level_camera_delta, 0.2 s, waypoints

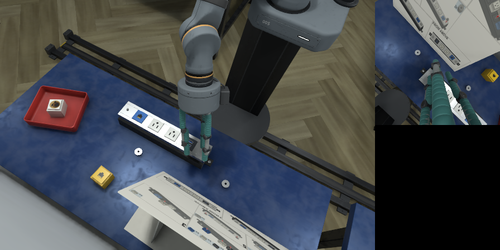R 79 631 275, 8 87 -48, -51 -38 -78, 46. Camera 751, 7 87 48, 100 -8 0

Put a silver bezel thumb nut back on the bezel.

R543503469508500501498
